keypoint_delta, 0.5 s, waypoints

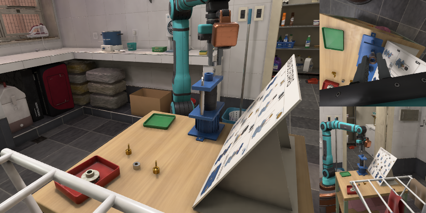R 182 135 746, 0 100 0, 100 0 2, 19. Camera 1170, -2 36 93, 100 5 0

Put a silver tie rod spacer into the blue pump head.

R500521499518499501480499500
